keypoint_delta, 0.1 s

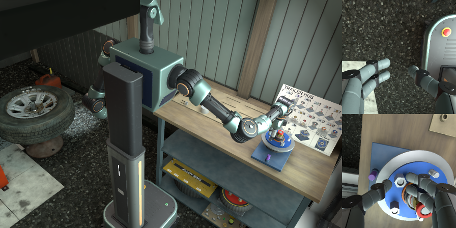R 625 1036 1161, 2 100 9, 37 -9 92, 22, tips 0 -20 146, 12 20 146, -12 19 146. L -307 1434 1441, -11 99 6, 73 12 -67, 30, tips 0 24 145, 12 -23 147, -12 -23 147. Base. Camera 2028, 4 62 79, 100 -6 0

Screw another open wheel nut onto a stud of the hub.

R506501500511499493470499507t500499500i500501500m500501500 L500500500503501497496500503t500500500i500500500m500500500 B500500500
